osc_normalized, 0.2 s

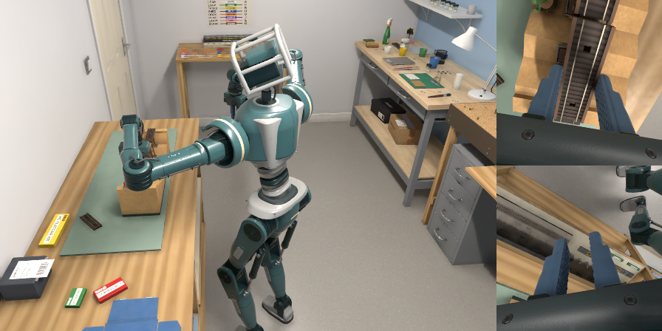R 361 -200 203, -1 0 -100, -100 1 1, 22. L 377 371 177, 1 1 -100, -71 -70 -1, 35. Base. Camera -805 1106 1047, 54 -65 -54, -77 -64 0

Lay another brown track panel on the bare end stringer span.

[0.000, 0.000, 0.000, 0.000, 0.000, 0.000, 0.60, -0.003, -0.004, -0.031, 0.000, 0.000, 0.000, 0.51, 0.000, 0.000, 0.000]
